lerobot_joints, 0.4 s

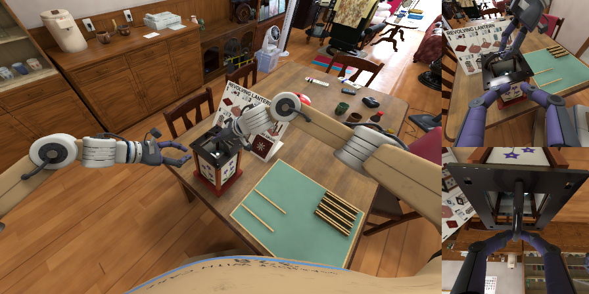R joints 56 21 -58 86 -57 -39 -8, 529 -68 1021, 51 40 -77, -62 79 0, 7, tips 0 -11 145, 0 13 145. L joints 45 34 -51 100 -52 -10 146, 443 52 1053, 28 -78 -56, -94 -34 0, 16, tips 0 17 146, 0 -16 147. Torso joints 642. Base. Head -9 51. Camera 92 -11 1506, 62 -10 -78, -16 -99 0
{"right_j1.pos": 55.9, "right_j2.pos": 20.7, "right_j3.pos": -57.6, "right_j4.pos": 86.1, "right_j5.pos": -56.8, "right_j6.pos": -38.9, "right_j7.pos": -7.5, "right_grip.pos": 6, "right_thumb_x.pos": 0.0, "right_thumb_y.pos": -10.8, "right_thumb_z.pos": 144.6, "right_index_x.pos": 0.0, "right_index_y.pos": 12.8, "right_index_z.pos": 145.2, "left_j1.pos": 45.0, "left_j2.pos": 34.3, "left_j3.pos": -50.6, "left_j4.pos": 100.0, "left_j5.pos": -51.5, "left_j6.pos": -9.8, "left_j7.pos": 145.6, "left_grip.pos": 13, "left_thumb_x.pos": 0.0, "left_thumb_y.pos": 16.6, "left_thumb_z.pos": 146.2, "left_index_x.pos": 0.0, "left_index_y.pos": -16.0, "left_index_z.pos": 146.6, "t1.pos": 642.3, "forward.pos": 0.0, "left.pos": 0.0, "turn_left.pos": 0.0, "pan.pos": -9.0, "tilt.pos": 51.0}

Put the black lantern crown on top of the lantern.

{"right_j1.pos": 55.7, "right_j2.pos": 21.0, "right_j3.pos": -57.6, "right_j4.pos": 86.2, "right_j5.pos": -56.6, "right_j6.pos": -38.8, "right_j7.pos": -7.7, "right_grip.pos": 0, "right_thumb_x.pos": 0.0, "right_thumb_y.pos": 15.9, "right_thumb_z.pos": 128.6, "right_index_x.pos": 0.0, "right_index_y.pos": -25.5, "right_index_z.pos": 120.0, "left_j1.pos": 45.0, "left_j2.pos": 34.2, "left_j3.pos": -50.6, "left_j4.pos": 100.0, "left_j5.pos": -51.5, "left_j6.pos": -9.8, "left_j7.pos": 145.6, "left_grip.pos": 13, "left_thumb_x.pos": 0.0, "left_thumb_y.pos": 17.4, "left_thumb_z.pos": 145.3, "left_index_x.pos": 0.0, "left_index_y.pos": -15.9, "left_index_z.pos": 146.6, "t1.pos": 642.3, "forward.pos": 0.0, "left.pos": 0.0, "turn_left.pos": 0.0, "pan.pos": -9.1, "tilt.pos": 51.1}
